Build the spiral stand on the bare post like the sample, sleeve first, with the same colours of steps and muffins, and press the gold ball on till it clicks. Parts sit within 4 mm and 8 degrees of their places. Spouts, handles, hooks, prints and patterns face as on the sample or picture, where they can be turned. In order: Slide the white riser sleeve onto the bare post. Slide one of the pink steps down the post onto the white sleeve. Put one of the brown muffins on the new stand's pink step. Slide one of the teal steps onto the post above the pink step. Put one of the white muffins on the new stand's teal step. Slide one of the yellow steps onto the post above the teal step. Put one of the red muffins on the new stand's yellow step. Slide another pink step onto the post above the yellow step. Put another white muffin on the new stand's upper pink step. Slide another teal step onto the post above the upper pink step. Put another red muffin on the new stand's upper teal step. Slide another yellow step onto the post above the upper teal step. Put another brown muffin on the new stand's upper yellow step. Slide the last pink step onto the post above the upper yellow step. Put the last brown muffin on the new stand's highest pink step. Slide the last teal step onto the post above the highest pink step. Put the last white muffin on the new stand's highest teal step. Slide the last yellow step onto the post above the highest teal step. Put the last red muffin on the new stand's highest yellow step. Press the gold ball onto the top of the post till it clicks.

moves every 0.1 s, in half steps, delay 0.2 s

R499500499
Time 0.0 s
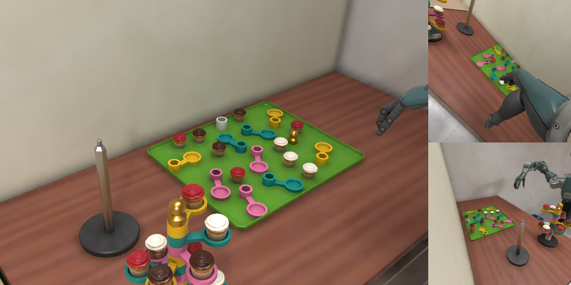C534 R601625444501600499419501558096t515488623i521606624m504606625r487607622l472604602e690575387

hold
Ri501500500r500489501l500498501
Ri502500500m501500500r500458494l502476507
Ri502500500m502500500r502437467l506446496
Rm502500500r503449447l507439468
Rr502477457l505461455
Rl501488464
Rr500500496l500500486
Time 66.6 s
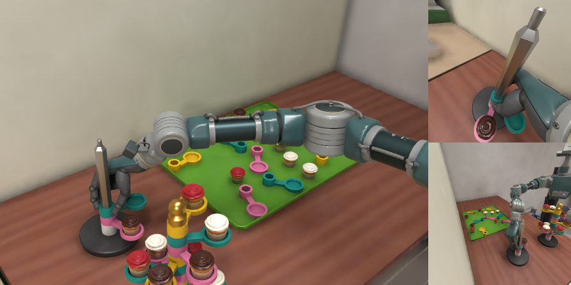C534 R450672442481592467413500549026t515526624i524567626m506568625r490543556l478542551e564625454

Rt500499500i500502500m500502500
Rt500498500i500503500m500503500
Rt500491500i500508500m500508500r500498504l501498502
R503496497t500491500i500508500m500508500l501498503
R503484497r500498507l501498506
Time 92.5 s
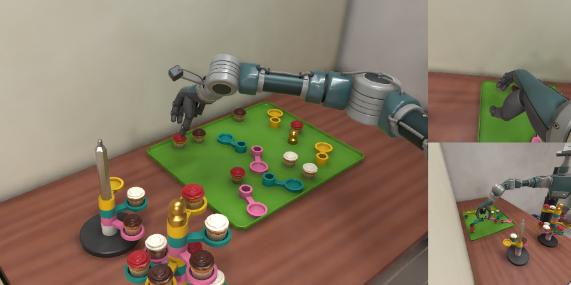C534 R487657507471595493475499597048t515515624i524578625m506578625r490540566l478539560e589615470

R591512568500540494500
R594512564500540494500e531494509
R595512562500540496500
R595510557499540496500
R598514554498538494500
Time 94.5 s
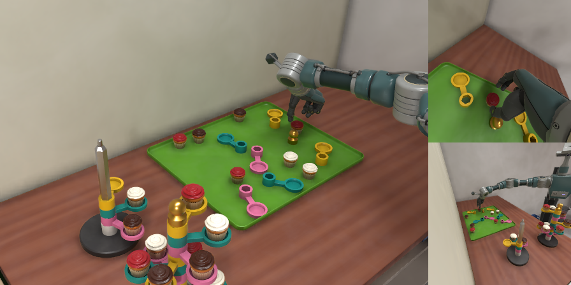C534 R570677555490599514580500560048t515515624i524578625m506578625r490540566l478539560e615617475

hold
R501508497
R501520497
R499532498e484504498
R500536496
R499528496
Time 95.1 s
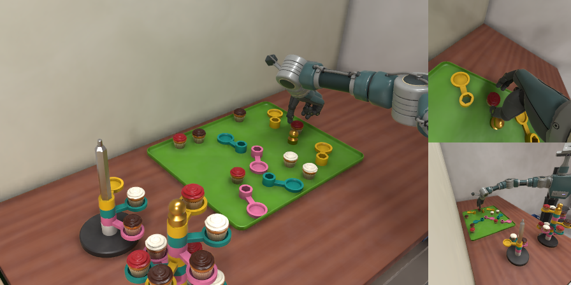C534 R570679555490599514581500559048t515515624i524578625m506578625r490540566l478539560e614618475

R503520497
R503510497
hold
hold
hold
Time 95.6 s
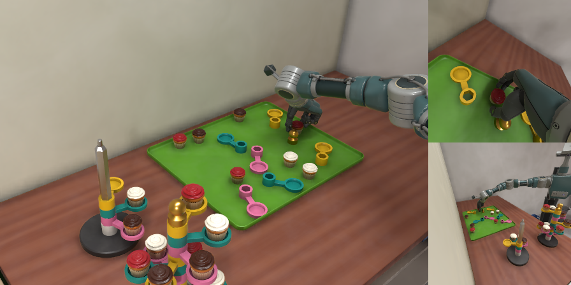C534 R570686555490599514581500559048t515515624i524578625m506578625r490540566l478539560e612619475

hold
hold
hold
R501496497
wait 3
R503500497503498501500t500506500i500495500m500495500
Rt500510500i500490500
R503500497t500506500i500495500m500495500
Rt500503500i500495500m500495500
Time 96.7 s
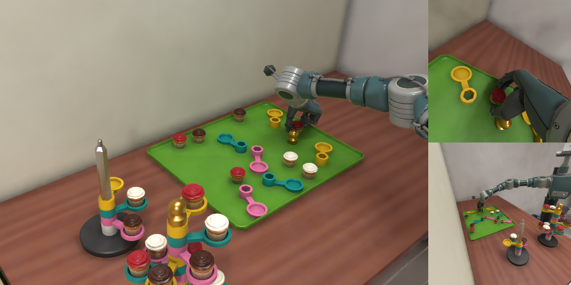C534 R570686555490598514580499560043t515518624i524575625m506576626r490540566l478539560e613619475

Rt500499500i500499500m500498500
Rt500504499i499497499m500499499l501500499
Rt500508499i499497499m500499499r500500497l501500497
hold
R503494497t501507499i500496499m500497499r500500497l501500497
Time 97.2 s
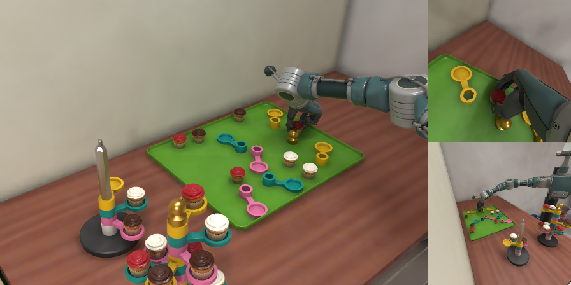C534 R570686555490598514580499560035t515521624i524571625m506572625r490540566l479539559e613619475

R503490497r500500497l501500497
R499478496i500495499
R492466495500496500500r500500497l500501498
R467452492500484500500
R440446485500472500500
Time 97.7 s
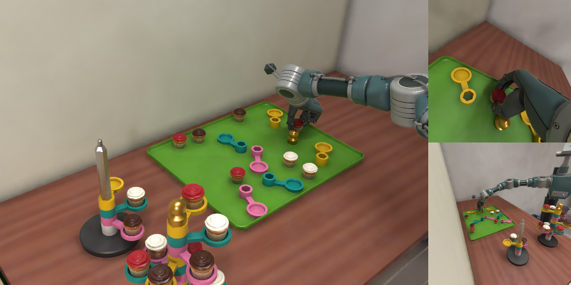C534 R569682555490598514580499561033t515523624i524570625m506571625r490540560l479539554e614618475

R416444477500464500500i499496500r500501499l500501499
R409448471500462500500
R406456463500462500500
R407464459501460502500t501506499m500497500r499501499l500501499
R406470451501460502500
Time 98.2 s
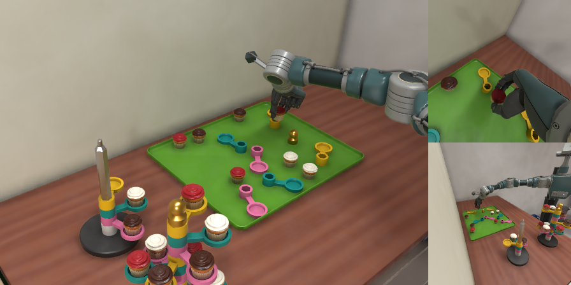C534 R551671550487599511561499579032t515523624i524570625m506571625r490540559l479541553e611616475

R409472447500460500500
R408474441500460500500t500505499r500501499e471490496
R411476438500460500500t500504499m500499499r500501500l500499501
R414476433501460502500m500499500
R417478429501460502500r500500501
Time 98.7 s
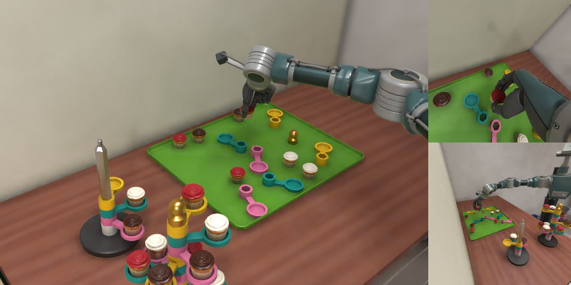C534 R527664538484599506530500595032t515523624i524570625m506570625r490542558l478541552e605615474

R418476427500460500500i500497500r500500501l501500501
R418474427500462500500
R419476424498462501500
R423478423499460503500
R425478422501460502500
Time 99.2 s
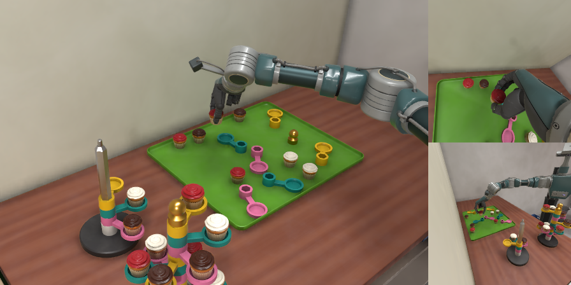C534 R506658520483599500496499600032t515523624i524570626m506570625r490542559l479541554e597614473

R425478422500460500500
R425480422500460500500e453494484
R426482421500460500500e455492483
R430486420501460502500e456496481
R431488422501460502500e453500480
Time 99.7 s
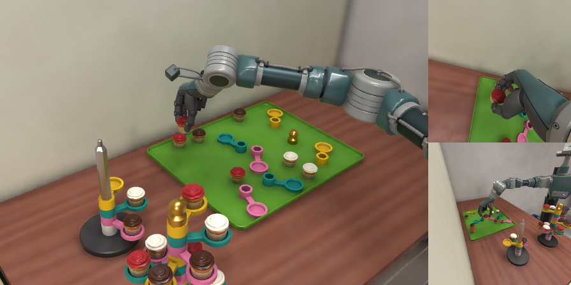C534 R484653498485599493458500591032t515523624i524570626m506570626r490542559l479541554e585613468

R432490424500462500500e449500475
R431492422500462500500e445502470
R433498421500460500500e446504467
R435504422501460502500e446508465
R439508425499460503500e447510463
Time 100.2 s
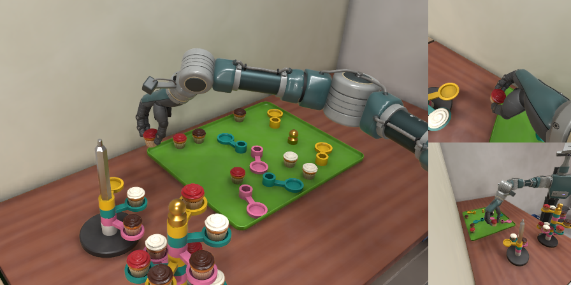C534 R468651480488599489432500573032t515523624i524570626m506571626r490542559l479541554e575612463

R441512426500462500500e447508456
R449518434500466500500
R459524443500470500500
R474526461501480502500
R486522475501488502500
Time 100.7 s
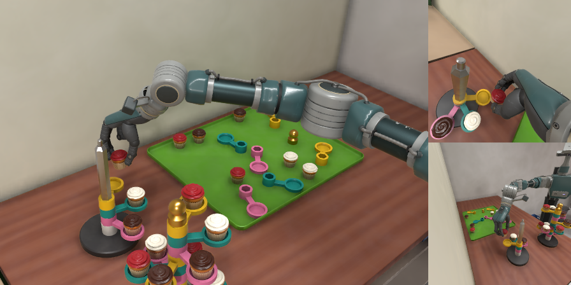C534 R452655462492599485412500547032t515523624i524570626m506571626r490542559l479541554e562614454

R496514489
R500506496
R503500497
hold
hold
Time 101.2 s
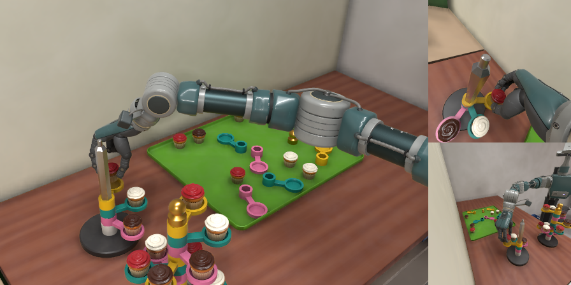C534 R449659458493598484408500540032t515523624i524570626m506571626r490542559l479541554e558617450

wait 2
R503506497
R502514495498500501500
R502520495
R503520497
R503514497
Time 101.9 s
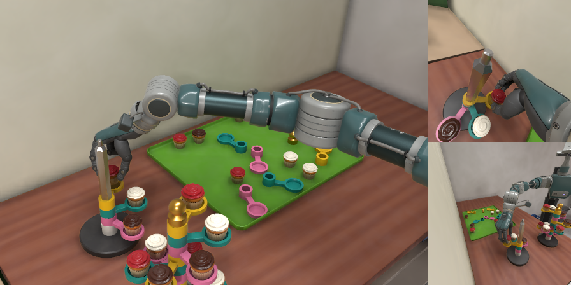C534 R449661458493598483408500540032t515523624i524570626m506571626r490542559l479541554e559617450

hold
hold
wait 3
R503500497
hold
hold
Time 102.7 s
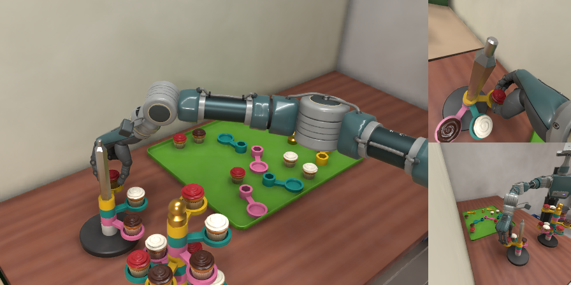C534 R449664458493598483408500540032t515523624i524570626m506571626r490542559l479541554e559619450

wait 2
Rt501502500i500498500m500499500
Rt500501500i500500501m500499500
Rt500499500i500501500m500501500
Rt500498500i500502500m500502500
Rt500498500i500503499m500503500
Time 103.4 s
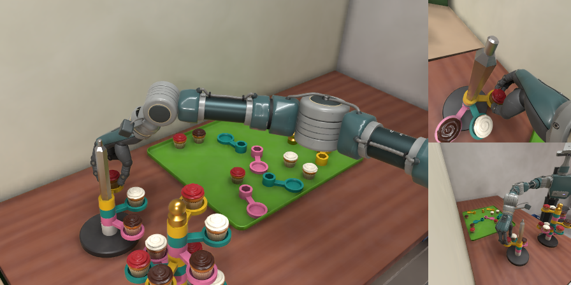C534 R449664458493598483408500540034t515522624i524571626m506571626r490542559l479541554e559619450

Rt500497500i500503500m500503500
Rt500492500i500510499m500508500r500500502l500500502
Rt500494500i500508499r500499505l500500503
hold
Rr500498503
Rt500499500r500500502l500500502
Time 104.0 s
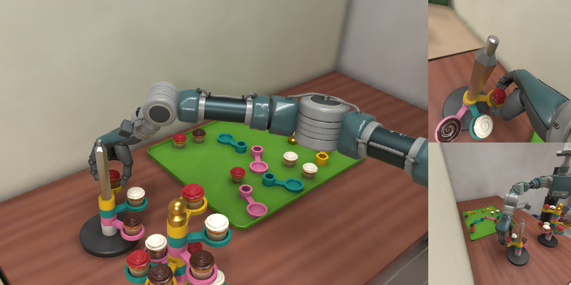C534 R449664458493598483408500540050t515515624i524580625m506580626r490541562l478541556e559619450

Ri500499500r500500502
R503490497
R503480497l500499501
R503470497
R503464497
R508464499500494500500l501499501
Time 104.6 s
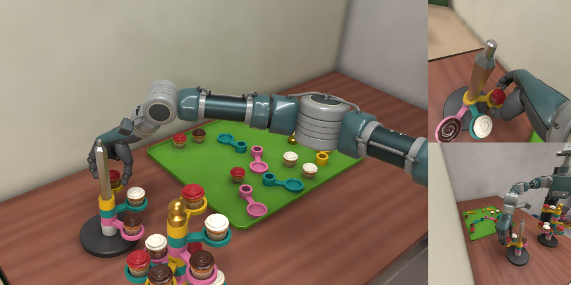C534 R449662458493598483408500540051t515514624i524580625m506580626r490541566l478540559e559618450

R520466503498486501500
R540468510496476501500
R560468515494468502500
R576474520494462502500
R589482524492462501500e563508546
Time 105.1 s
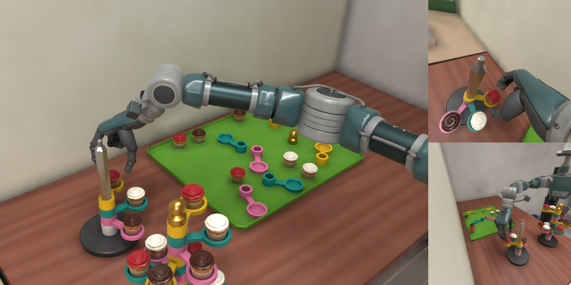C534 R453654459494598482405500532051t515514624i524580625m506580626r490541566l479539560e562616453

R598496526491460499500e569508544
R605504528491460499500
R605512528494460500500
R603518527493460498500
R600524525493460498500
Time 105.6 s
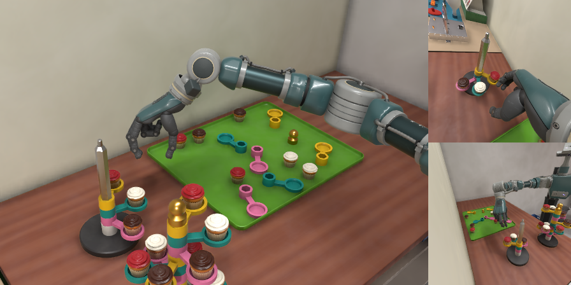C534 R475651465501597475400500499051t515514624i524580625m506580626r490541566l479539560e579618465

R595530523492460497500
R590536523492460497500
R586540522492460497500
R582546522494460496500e514506503
R577552517494460496500e504510500
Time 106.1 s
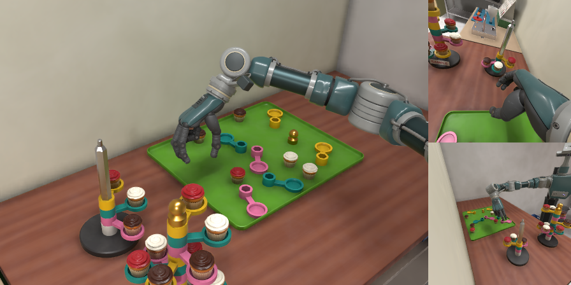C534 R500658472511595471407500464051t515514624i524580625m506580626r490541566l479539560e593622471

R572556515494460496500
R568560514493462494500
R558556512496464495500
R546548508496466495500
R533536502499474496500
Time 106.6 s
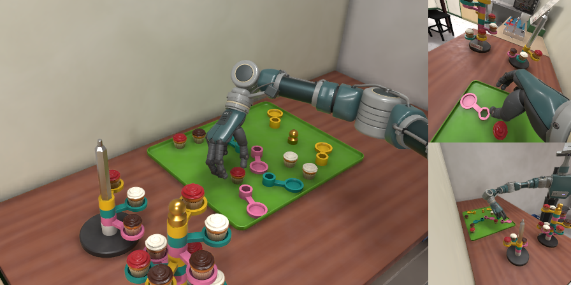C534 R520671478524593472424500435051t515514624i524580625m506580626r490541566l479539560e596625471

R519524499499482496500
R510514498
R504508499
hold
hold
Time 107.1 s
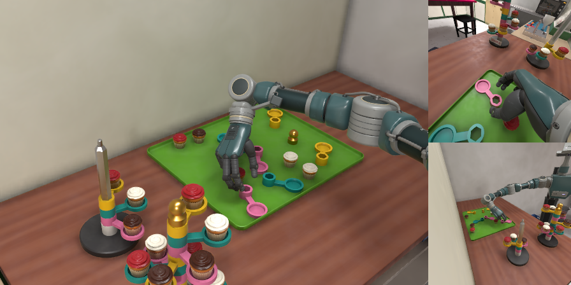C534 R527680480532591475439500421051t515514624i524580625m506580626r490541566l479539560e591629469

R500498496
hold
hold
R503512497t500505500i500495500m500494499
R501526497
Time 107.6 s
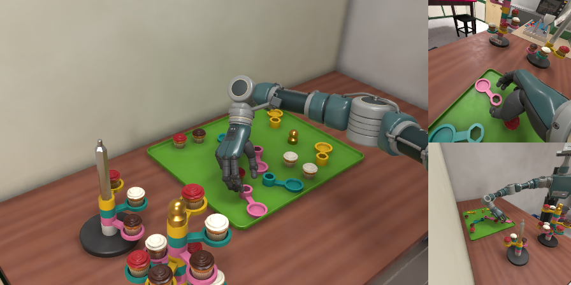C534 R527681480533591475439500421051t515514624i524580625m506580626r490541566l479539560e591629469

R501532497500498500500i500495500m500495500
R501528497i499500500m500499500
R503518497t500506500i499498500m500498500r500500498l500500498
R503508497503500501500t500499500i499500500m501500500r500499500l500500499
R503500497t500503500i500497500m500497500r500500499
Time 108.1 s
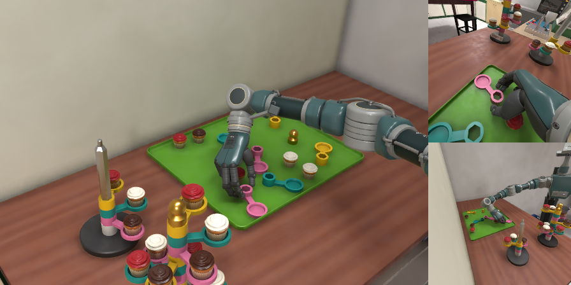C534 R527687480533591475439500420041t515519624i524575625m506575625r490541566l479539560e589631468

Rt500499500i500499500m500500501r500500501l500500501
hold
Rm500501500
Rt500502500i500498500m500496499
R503500497t500508500i500493500m500494499
R503500497498502501500t500510500i500490500m500495500
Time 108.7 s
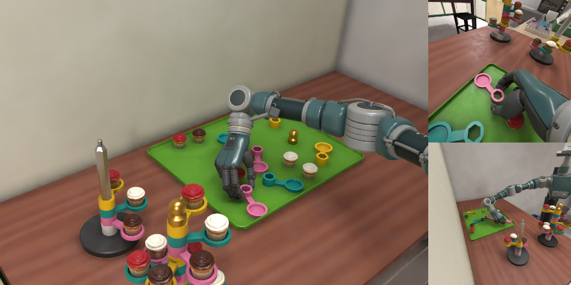C534 R527688480533591476439501420038t515520624i523573625m506573626r490540566l478539559e589632468

Rt500504500i500496500m500495500
Rt500499500i501500500m500500501
Rt501507498i500497499m500497499r500500499l500500499
Rt502516496i499493498m500494497r500500497l501500497
Rt502521494i498490497m500492496
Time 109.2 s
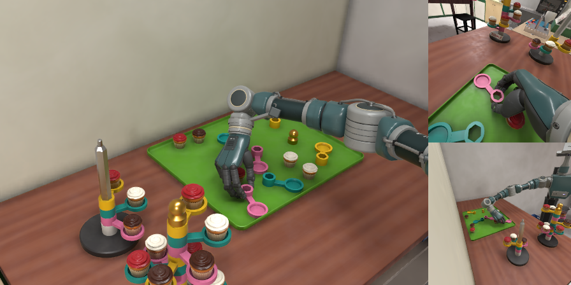C534 R527688480532591475439500421028t515525624i524568625m506568626r490540566l478539559e589632468

R502496495r500500497l501501497
R502482495i499490497m499491497r500500497l501501497
R498466494500504500500
R480442488500518500500r500500497l500500498
R462426478500530500500e515472511
R443414469500538500500i499490498r500501497l500500498
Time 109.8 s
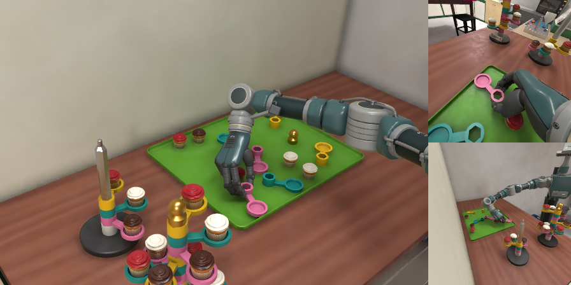C534 R527685479532591475438500421026t515527624i524567625m506567625r490540561l479540555e590631468

R433414466500540500500
R428418464500542500500
R428424464500542500500r500501498l500501499
R431432467500542500500
R436440467500542500500
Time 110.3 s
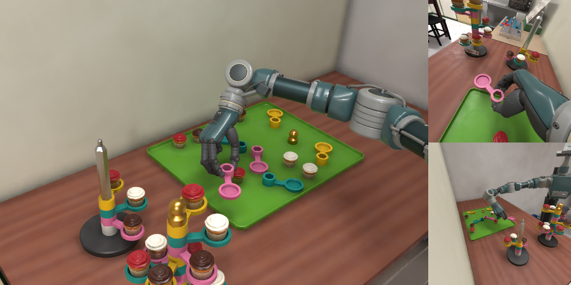C534 R512665472523591466417501444026t515527624i524567625m506567625r490541558l479540552e593624470

R443448470501542502500r499501499l500501499
R450454472501542502500
R459462477500542500500
R464466480500542500500e508482503
R471472481501542502500
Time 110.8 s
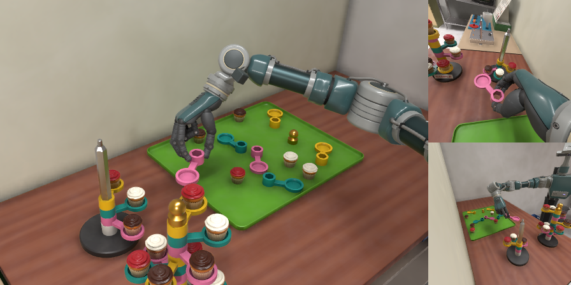C534 R495651465509591461402500478026t515527624i524567625m506567625r490542556l478542551e592621470

R476474482501540502500
R478480483498540501500
R479482485498542501500
R483484485500542500500
R486482486500542500500
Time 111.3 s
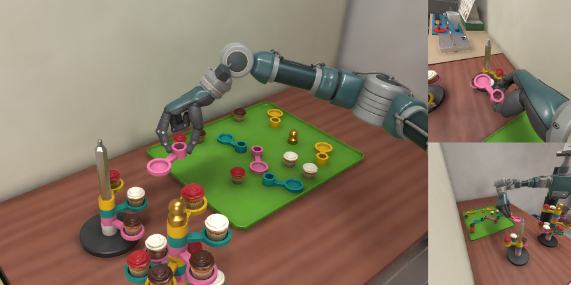C534 R486644460493591460402500518026t515527624i524567625m506567625r490542556l478542551e594617472

R487484488500542500500
R487486488500542500500
R488488485500540500500
R490490487500540500500
R489488487500542500500
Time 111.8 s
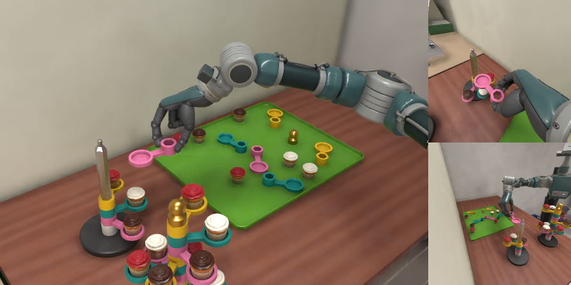C534 R482641458480591465413500549026t515527624i524567625m506567625r490542556l478542551e594615471

R489488487500542500500
R489488487500542500500
R491490488500542500500e468488489
R491490488500542500500
R491490488500540500500
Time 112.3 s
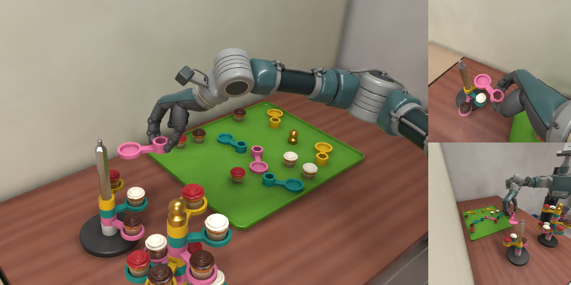C534 R478638456469591474436500577026t515527624i524567625m506567625r490542556l478542551e588614469

R491490488500540500500
R491490488500538500500
R494492490500534500500
R495494491502528499500
R498496494502520499500
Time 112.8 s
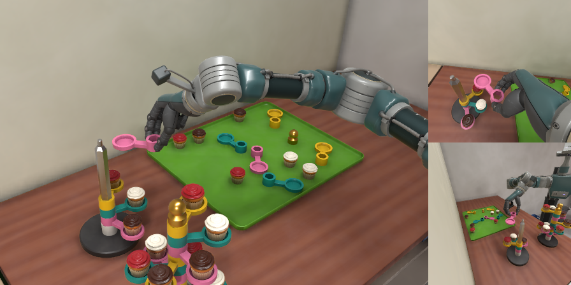C534 R475636454461591487467500594026t515527624i524567625m506567625r490542556l478542551e578612465

R498496494500512500500i498489497r500501500
hold
hold
hold
Re503490501
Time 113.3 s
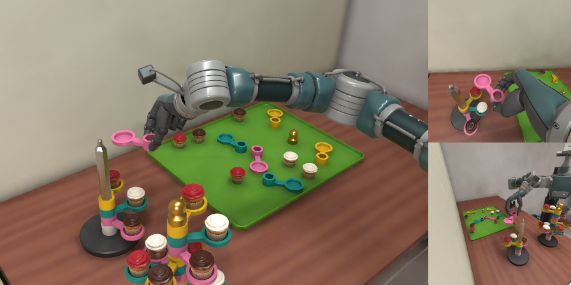C534 R474635454460591493482499598026t515527624i523567625m506567625r490543556l478542551e573611462

Re505474502
Re507458502
Re506454500
R501496497e508456499
Re506460498
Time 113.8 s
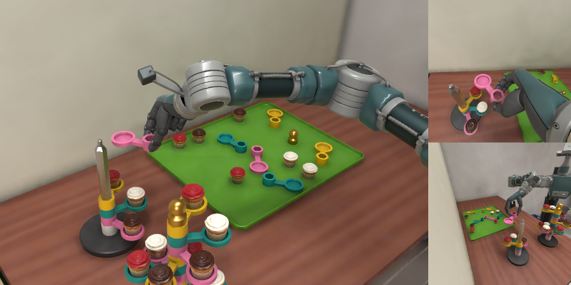C534 R474635454460591493482499598026t515527624i523567625m506567625r490543556l478542551e574604462

Re505460496
Re504460494
R503496497e504466494
Re500482496
hold
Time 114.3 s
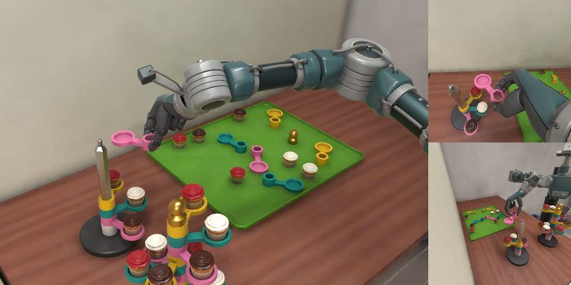C534 R474635454460591493482500598026t515527624i523567625m506567625r490543556l478542551e576595461

hold
Rt501519495m500492498
hold
R501494497
R501482497e500484500
R501464497e500466500
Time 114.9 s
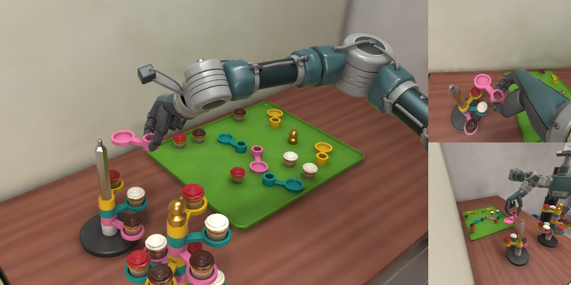C534 R474635453460591493482500598026t514527624i523567625m506567625r490543556l478542551e576593461

R503448497e500454500
R503442497e500454500
R502444499e500454500
R502452499e498456501
R501458497e498458501
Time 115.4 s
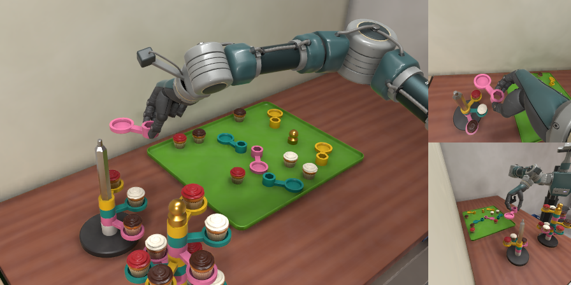C534 R474626453460591493482500598026t514527624i523567625m506567625r490543556l478542551e576584461

R503468497e498462501
R503482497
hold
hold
hold
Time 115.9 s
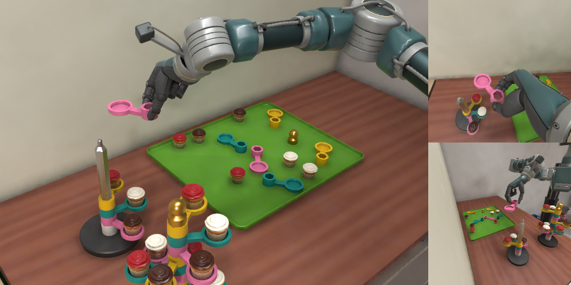C534 R474617454460591493482500598026t514527624i523567625m506567625r490543556l478542551e576574461

hold
hold
B504506497
B511516492
B520528486
